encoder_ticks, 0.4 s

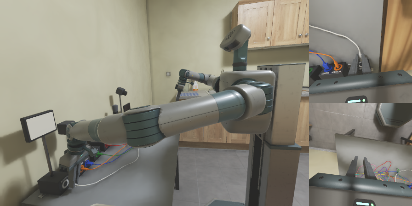R joints 112 91 -94 139 -88 92 -131, 404 -438 1022, 27 0 -96, 0 100 0, 23. L joints 88 38 -101 65 -94 63 -151, 810 360 842, 27 0 -96, 0 100 0, 10. Torso joints 669. Base. Camera 314 842 1301, 21 -96 -20, -98 -21 -6
3326,3081,984,3635,1045,3094,552,23,3044,2481,896,2785,977,2769,332,10,669,0,0,2048

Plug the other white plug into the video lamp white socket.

3326,3080,983,3634,1045,3094,552,23,3041,2472,899,2765,975,2760,318,0,669,0,0,2048
